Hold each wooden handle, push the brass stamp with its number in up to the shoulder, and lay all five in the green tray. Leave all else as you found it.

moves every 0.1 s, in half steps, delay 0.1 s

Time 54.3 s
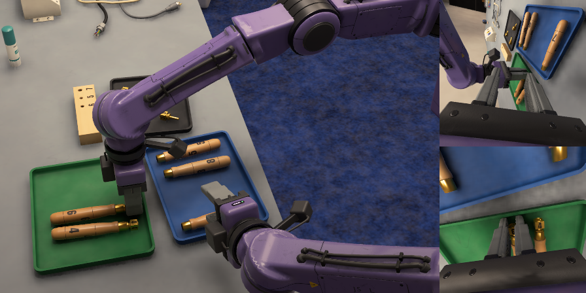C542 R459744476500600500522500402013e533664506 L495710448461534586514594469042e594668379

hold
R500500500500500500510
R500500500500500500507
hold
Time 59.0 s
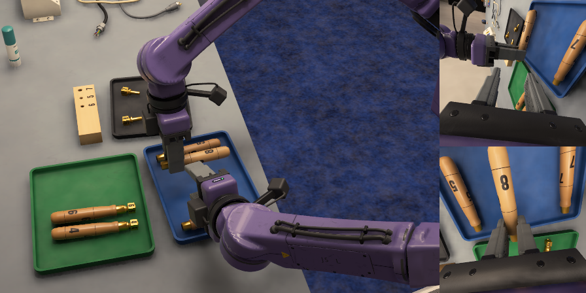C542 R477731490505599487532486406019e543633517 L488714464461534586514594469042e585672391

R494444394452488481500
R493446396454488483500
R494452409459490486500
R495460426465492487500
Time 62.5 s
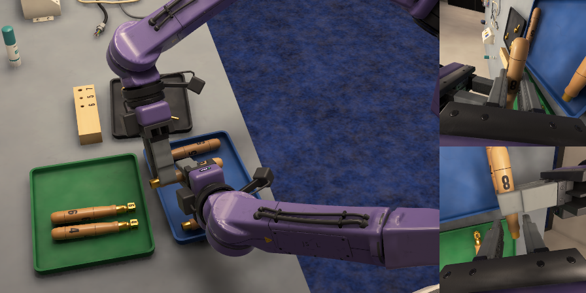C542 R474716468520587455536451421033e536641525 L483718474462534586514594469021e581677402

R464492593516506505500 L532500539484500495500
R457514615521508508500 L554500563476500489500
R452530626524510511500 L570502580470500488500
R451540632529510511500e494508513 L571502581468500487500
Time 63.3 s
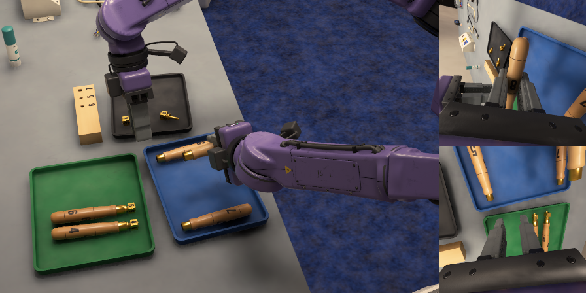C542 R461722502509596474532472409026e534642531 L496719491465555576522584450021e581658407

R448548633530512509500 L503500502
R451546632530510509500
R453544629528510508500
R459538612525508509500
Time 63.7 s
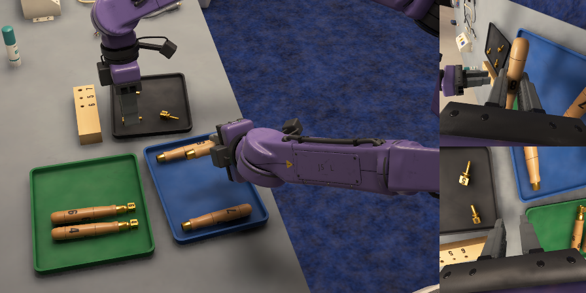C542 R454729522504599489527488404026e532647534 L497719491466556575523583449021e581656408

R466530590522508507500
R477520559
hold
hold
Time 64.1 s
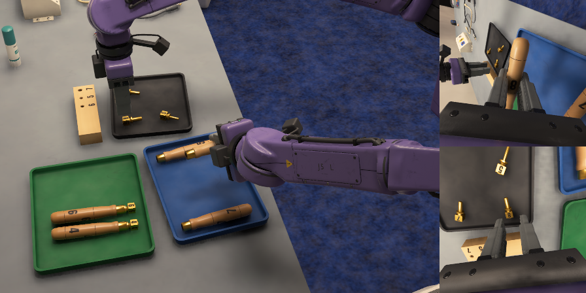C542 R449734536501600499524499403026e529654536 L497719491466556575523583449021e581656408

hold
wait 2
R500512500
R500524500
R500540500
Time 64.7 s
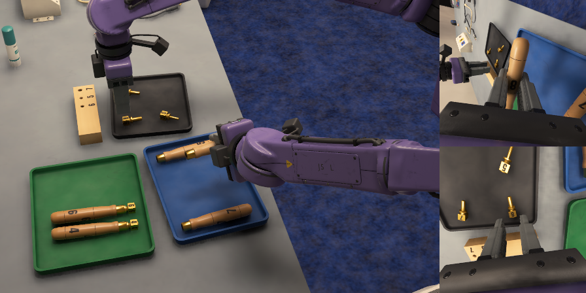C542 R448734537500600500523500403026e529655536 L497719491466556575523583449021e581656408

R500550500
R500550500
R500544500
R500530500
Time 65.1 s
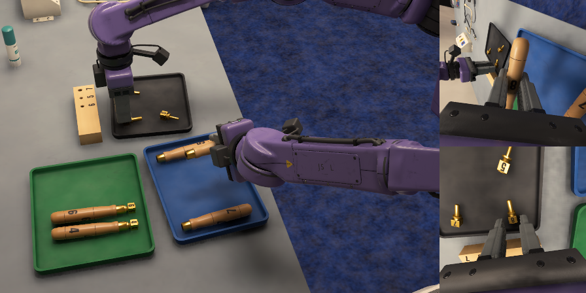C542 R448741537500600500523500403026e528659536 L497719491466556575523583449021e581656408

hold
hold
hold
hold
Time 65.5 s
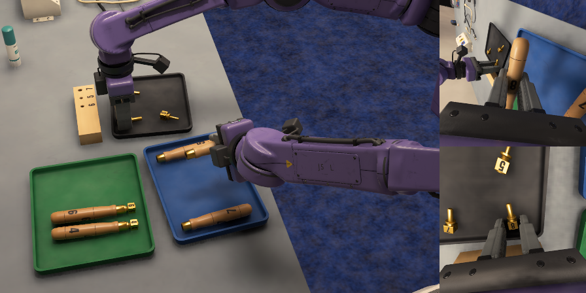C542 R448745537500600500523500403026e527662536 L497719491466556575523583449021e581656408

R500500500500500500474
hold
hold
hold
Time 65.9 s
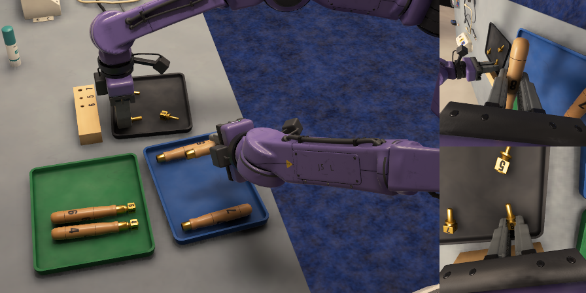C542 R448745537500600500523500403013e527662536 L497719491466556575523583449021e581656408

R501490498
R501476498
R505456489500498500500
R510442473497496501500
R517436447494494498500
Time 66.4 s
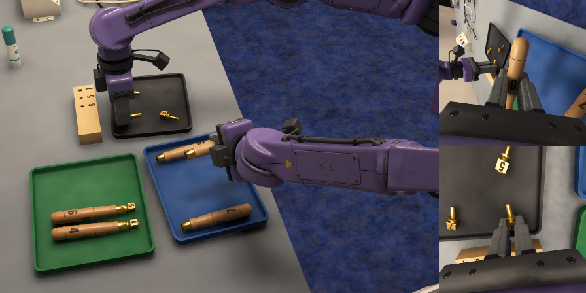C542 R448741536500600500524500403013e528660536 L497719491466556576523583449021e581656408

R527440417490492496500
R534448391486490496500
R539456373484490495500
R542458363483490494500
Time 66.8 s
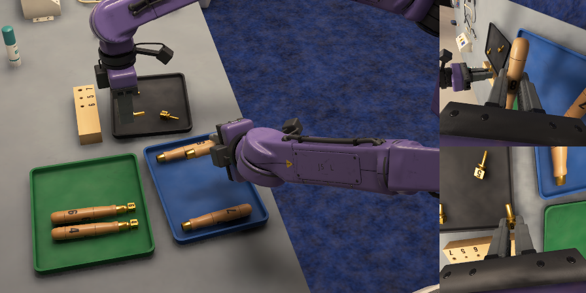C542 R453732522501600494528494404013e531649532 L497719491466556576523583449021e581656408

R545460360483488494500
R545460360483488494500
R545462360483488494500
R545462363483488494500
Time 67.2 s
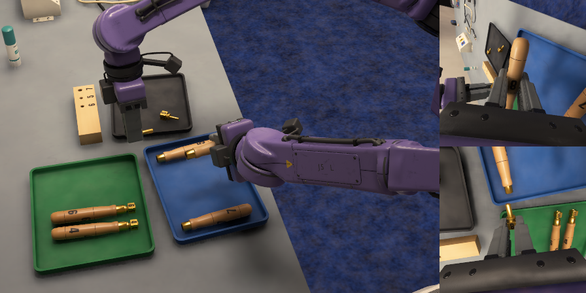C542 R458727503504599486533486407013e533645527 L497719491466556576523583449021e581656408

R545462363484488492500
R547466378484488492500e516488460
R550470399485490493500e519480470
R551478431489492495500
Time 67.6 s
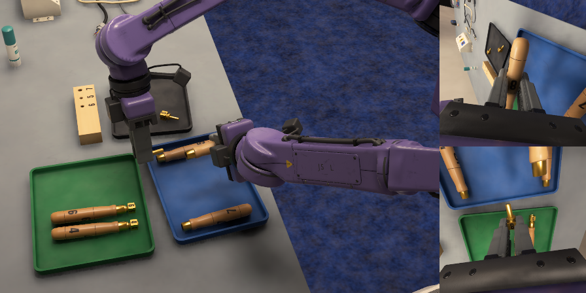C542 R465721483509597479538477410013e536643522 L497719491466556575523583449021e581656408

R548484462
R537492486
R524496499
hold
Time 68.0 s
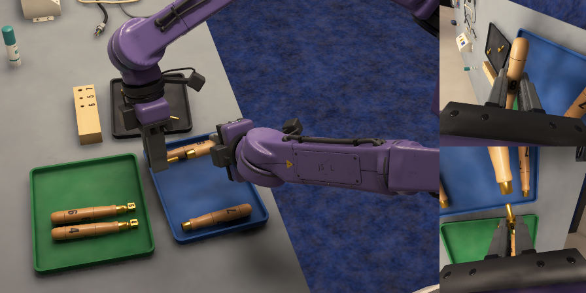C542 R472719477511596475540473412013e539638519 L497719491466556576523583449021e581656408

hold
hold
R500498500
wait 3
R504498500
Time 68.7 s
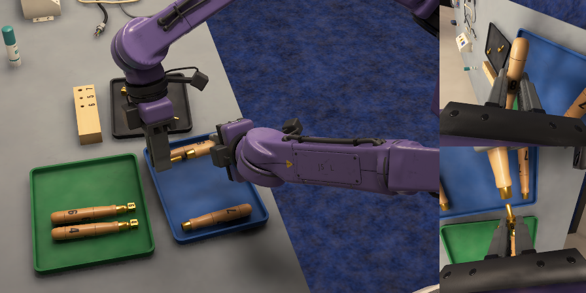C542 R473719477511596475540473412013e540636520 L497719491466556575523583449021e581656408

R510496504
R513496506
R515496507
R515498507
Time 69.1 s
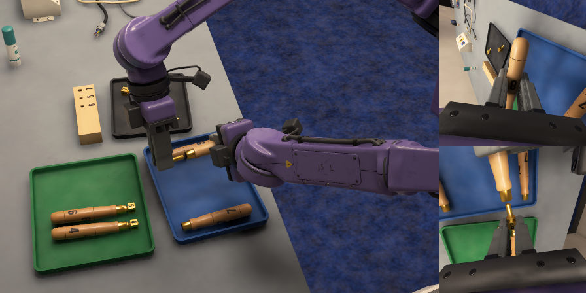C542 R474718477511596475540473413013e540635520 L497719491466556576523583449021e581656408

R516498505 L495500497
R516498505 L492500495
R516500505 L487500494
R516500505495500497500 L487500494506498502500
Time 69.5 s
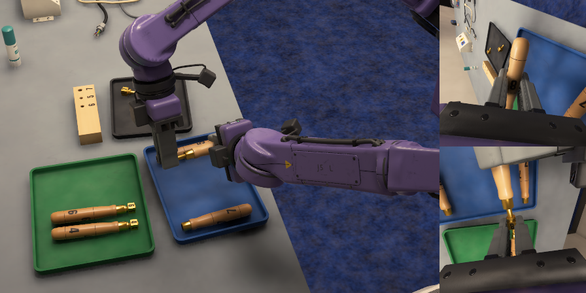C542 R476718478511596475540473412013e542633521 L496719491466556576523583449021e581657408

R516498505484500492500 L484498495517498506500
R514498504473500487500 L486496496529498511500
R512498503464500482500 L486494496535498515500
R512500503 L485496493
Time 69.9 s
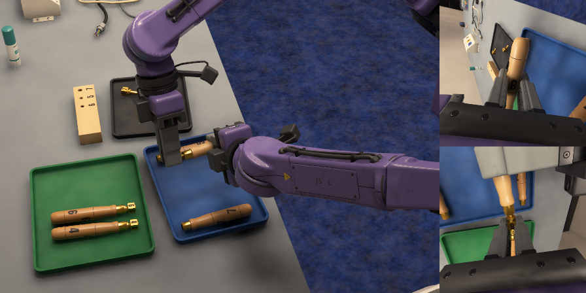C542 R477718479513593467539464415013e542632524 L496719491465548580520588456021e581661406

R511502505493498493500 L487498491508496503500
R511500505515498502500 L489500488485496493500
R514500504532498509500 L490502486470496488500
R513500506534500510500 L488502485467496488500
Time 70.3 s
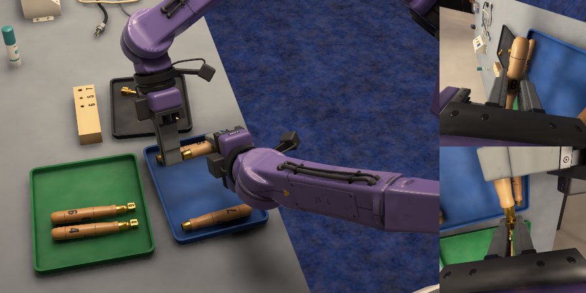C542 R477718479515591462538459417013e540633529 L495719491464544582519590460021e581667402

hold
R507502504513500501500 L489500491
R503502502 L493500493
R500502500 L496500495
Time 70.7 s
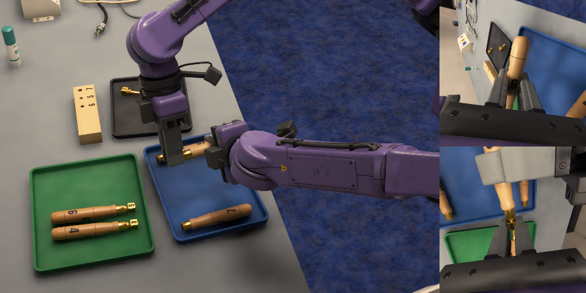C542 R478718479510596473540471413013e543631523 L495719491467555576522583450021e581659409

R498500499 L502498497
R497500498 L504498498
hold
R496500500 L504500500
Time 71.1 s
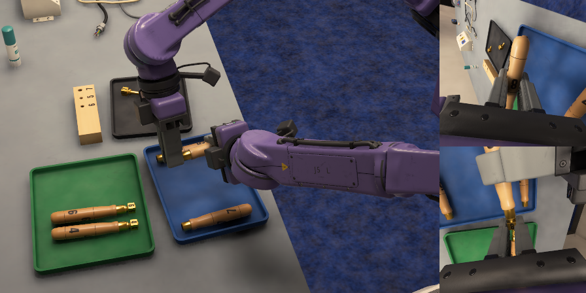C542 R478718479512596475540472413013e543632522 L495719490465556576523583449021e581658409

hold
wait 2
L500500500500500500500
hold
hold
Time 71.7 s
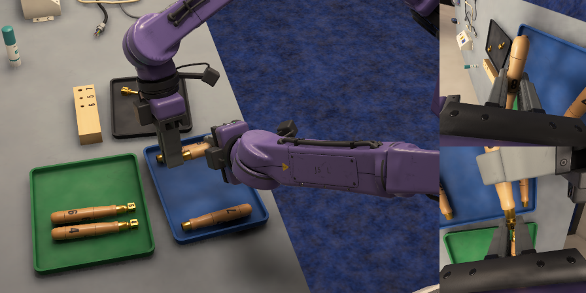C542 R478718479512596475539472413013e542632522 L495719490465555576523583450021e581658409

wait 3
L500500500
hold
hold
R503500502 L502500501500500500514
R505500503 L503498499
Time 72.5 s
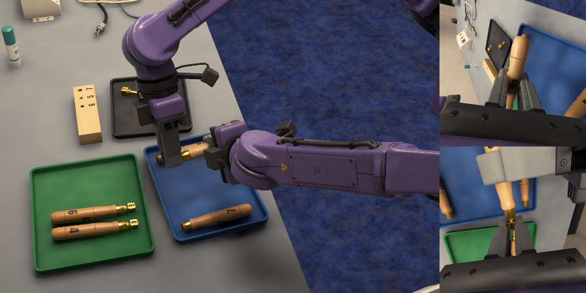C542 R477718479512596475540472413013e542632522 L494719490465555576523583450021e581658409

R506502506 L508494495
R502504508500496500500 L510490488
R496506510502488501500 L510482473502500501500
R492508509502480501500 L506476454506502502508
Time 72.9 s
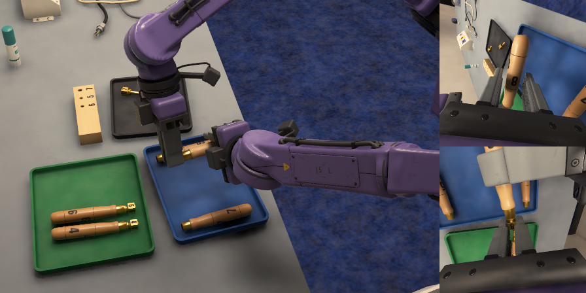C542 R478719480512596475540472413013e542632522 L495718489465555576523583450035e581657408

R490508508503468502500 L494472432513502506500
R490508505503458502500 L481474412519500507500
R488508504505450503500 L468482401524500511500
R486508503505446503500 L460490399527500513500
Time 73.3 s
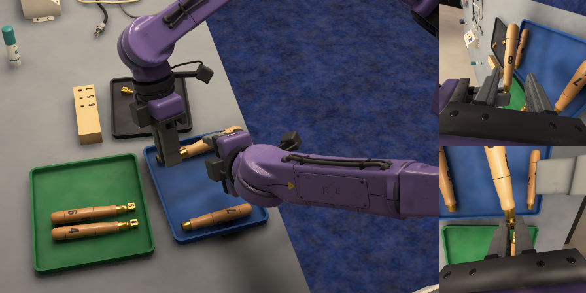C542 R476720481515597478554474420013e540634522 L494714480464550579520587455043e584658400

R486508503504444505500 L460498410526500512500
R486508503502444504500 L465504425522500510500
R486508503502444504500 L476506452515500507500
R485506505502446504500 L488504474
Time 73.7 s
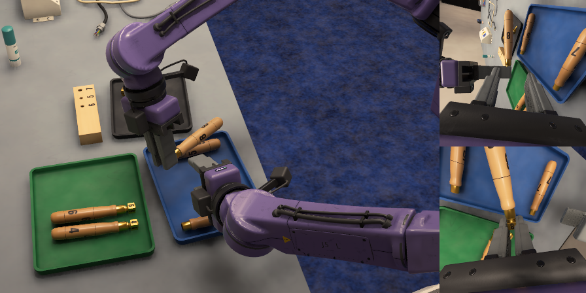C542 R474721481518597485576477439013e537639521 L488714466461537585515593466043e585668392

R486506503504446505500
R486506503503446507500 L499500497502500501500
R488508504503444507500
R486508503501444506500
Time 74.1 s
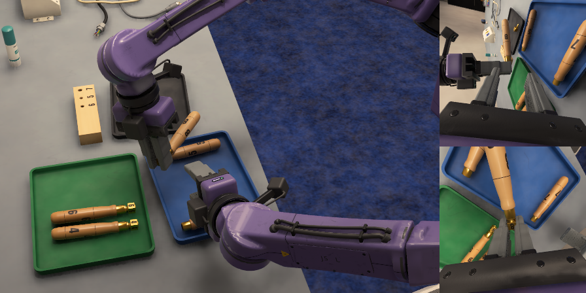C542 R472722482519598492591480463013e535644520 L487714464461534585514594469043e585671391

R486508503501444506500
R486508503501446506500
R486506503501446506500
R486506503501446506500
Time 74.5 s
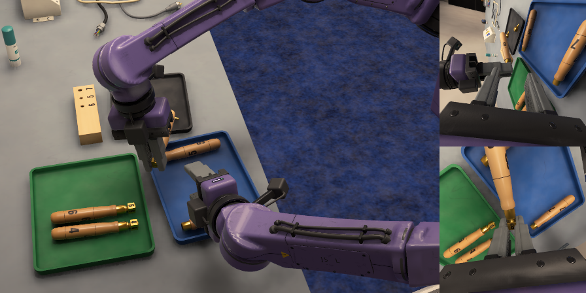C542 R470724482518598498598482491013e534648518 L487714464461534586514594469043e585672391

R486506503501444506500
R487508501500444504500
R486508503498444506500
R486506503498446506500
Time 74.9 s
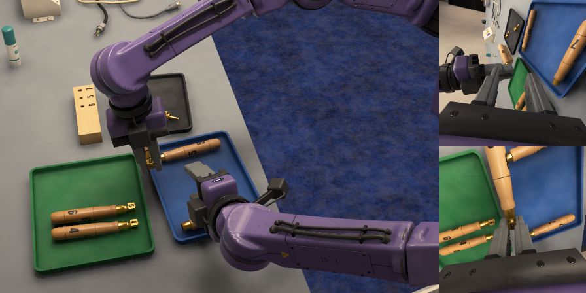C542 R468725483515599503597485520013e533651517 L487714464461534586514594469043e585672391

R486508503498446506500
R486506503498446506500
R486508503498444503500
R485506502497444505500
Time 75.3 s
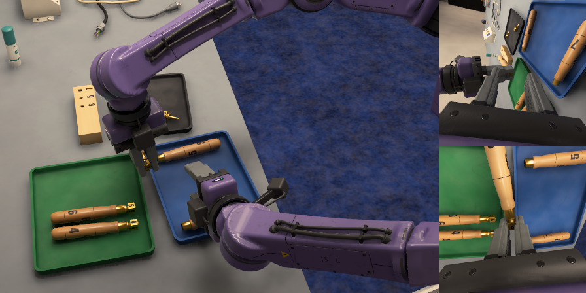C542 R465726483511599506588488547013e533652517 L488714464461534586514594469043e585672391

R485506502497444505500
R485506502497446505500
R486506503497446505500
R486508503497446505500
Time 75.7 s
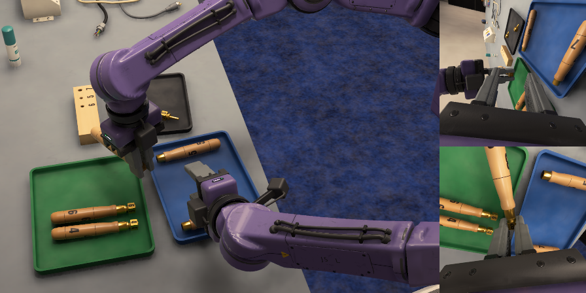C542 R463727483507600507570491571013e532653517 L488714464461534586514594469043e585672391

R486508503495444504500
R486508503496444502500
R487506501496444502500
R486506503496446502500
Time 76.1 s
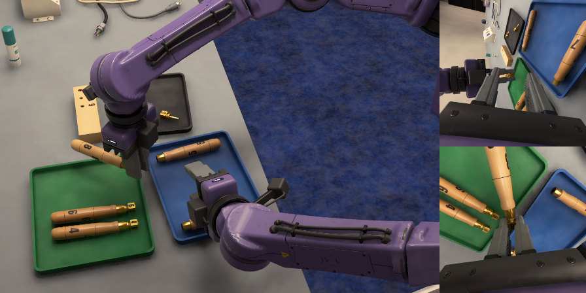C542 R461728484503600506547493588013e532654519 L488714464461534586514594469043e585672391

R485506502495446504500
R485506502493446503500
R485506502494444501500
R486506503494444501500
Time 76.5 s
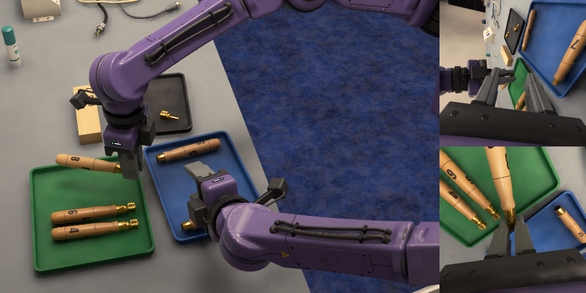C542 R459729484501600504520496598013e531655520 L488714464461534586514594469043e585672391

R486508503494446501500
R487512501494448501500
R490520501496456500500
R493534500497466501500
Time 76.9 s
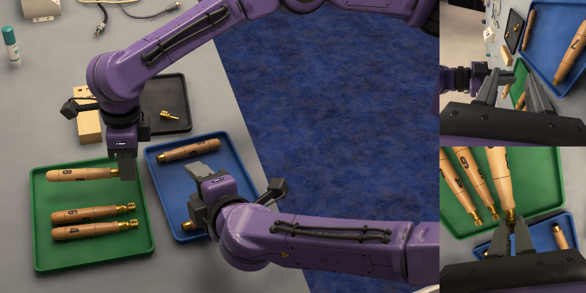C542 R457731485500600501491499600013e530657522 L488714464461534586514594469043e585672391

R494550501497478501500
R496560500499488502500
R497560501
R500550500
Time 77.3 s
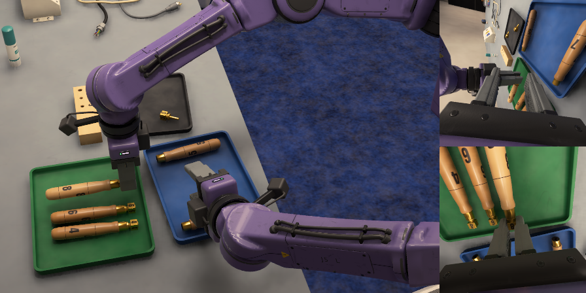C542 R456738485500600500479500598013e529662521 L488714464461534586514594469043e585672391

R500532500
hold
hold
hold
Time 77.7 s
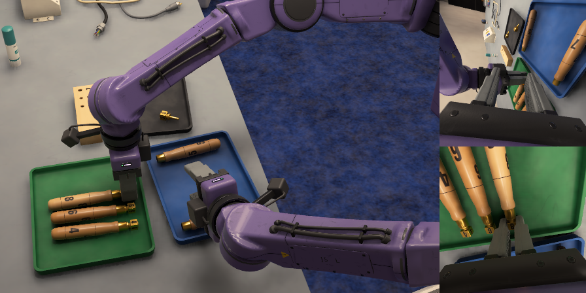C542 R456744485500600500478500598013e528665521 L487714464461534586514594469043e585672391

hold
R500500500500500500510
R500500500500500500507
hold
hold
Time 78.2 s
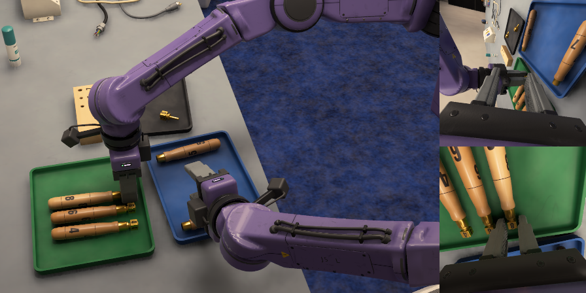C542 R456744485499600500478500598020e528666521 L488714464461534586514594469043e585672391

R502492501
R502478501
R508460510500498500500
R517446522500496500500
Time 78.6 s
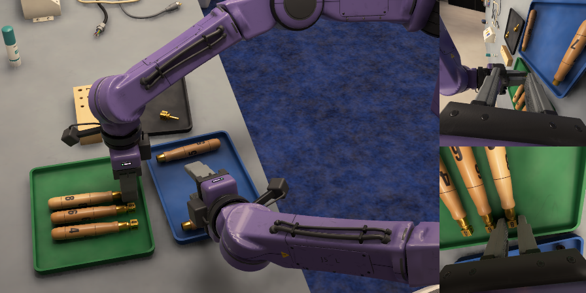C542 R456742485499600500478500598020e528665521 L487714464461534586514594469043e585672391

R532446547501492498514
R549452572501488498500
R563468590501484498500
R574482600498482499500
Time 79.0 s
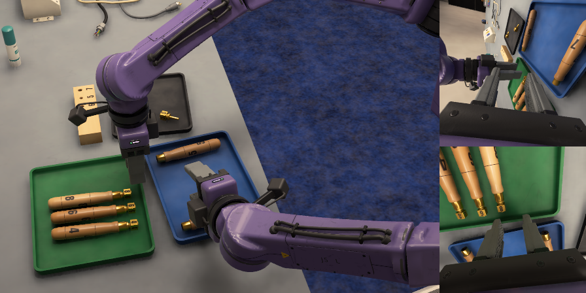C542 R460735492499600500474500597034e530654528 L488714464461534586514594469043e585672391

R573496597498482499500
R565502584498484499500
R548506562501488498500
R528504537
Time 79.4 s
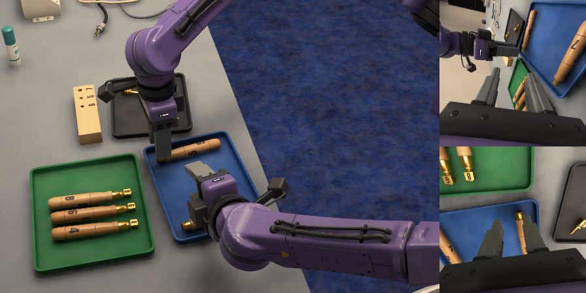C542 R471733506499600499466500594034e535642544 L488714464461534586514594469043e585672391

hold
hold
hold
hold
R502512501
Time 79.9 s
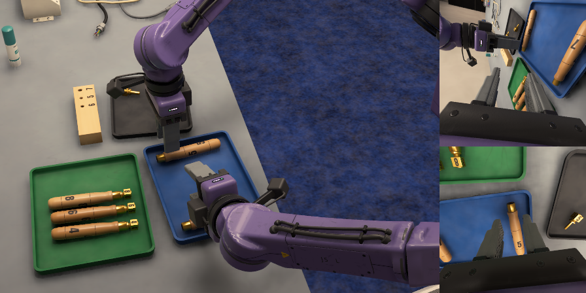C542 R473734509500600500464500593034e536640549 L488714464461534586514594469043e585672391

R502524501
R502540501
R500550500
R501552503
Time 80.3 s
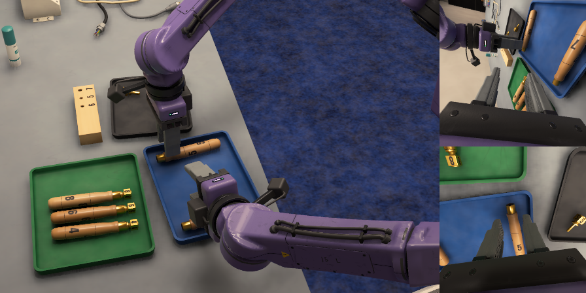C542 R473737509500600500464500593034e536641549 L488714464461534586514594469043e585672391

R499544502
R501530503
hold
hold
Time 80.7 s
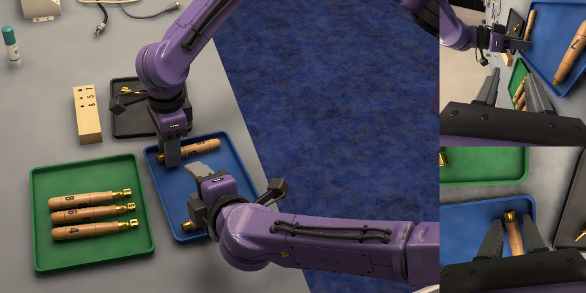C542 R473744510500600500464500593034e534645548 L487714464461534586514594469043e585672391

hold
hold
R500500500500500500466
hold
hold
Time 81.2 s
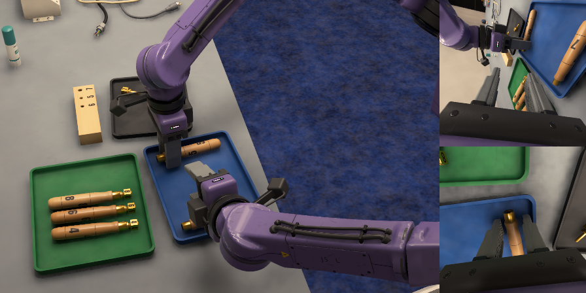C542 R473744510500600500464500593030e534645548 L488714464461534586514594469043e585672391

hold
R501490498
R501476498
R501456487496500500500
R502438471490500496500
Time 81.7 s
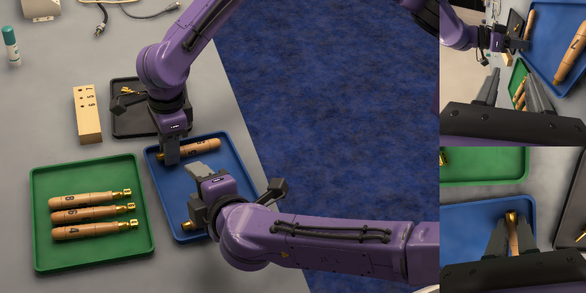C542 R473743510500600500464500593019e534644548 L487714464461534586514594469043e585672391

R503430440479498492500
R505430411470496488500
R506436383463494483500
R508440365457494482500
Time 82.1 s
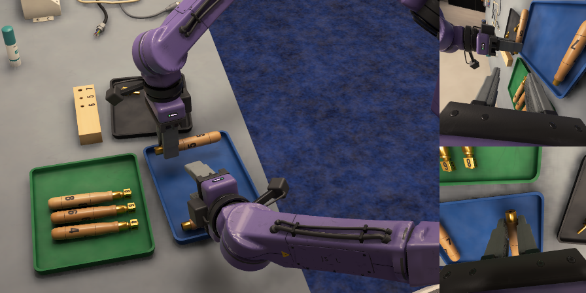C542 R473734503503600492463508593019e535642549 L488714464461534586514594469043e585672391

R509444356454494480500
R507444355452494481500
R507450367455496481500
R507456386462496485500
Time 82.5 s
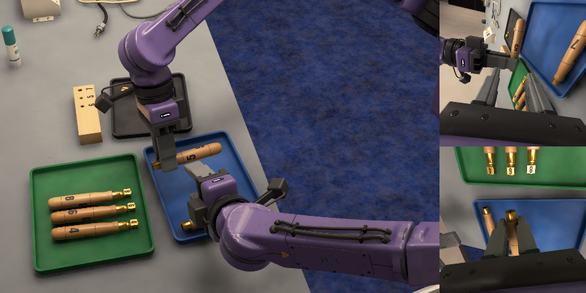C542 R475725482513595471462532587019e532647545 L488714464461534586514594469043e585672391

R506468416471498489500
R503480450483498494500
hold
R500496493497500498500
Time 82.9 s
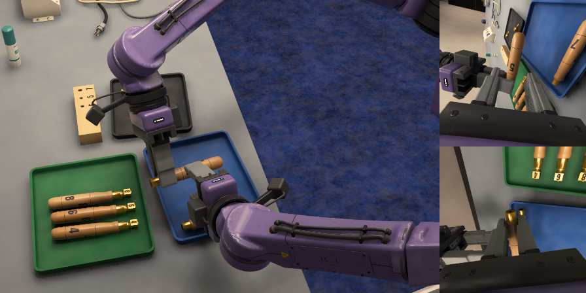C542 R475720467520587456464549580019e530651540 L487714464461534586514594469043e585672391

hold
R501500498
hold
hold
L496502507
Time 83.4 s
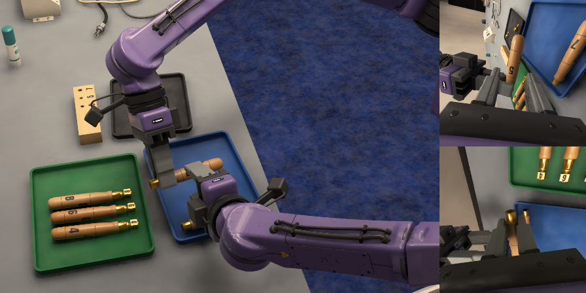C542 R475719466521587454464550579019e530652539 L488714464461534586514594469043e585672391

L492506516501500498500
L486510526
L482514536
L480516539501498498500
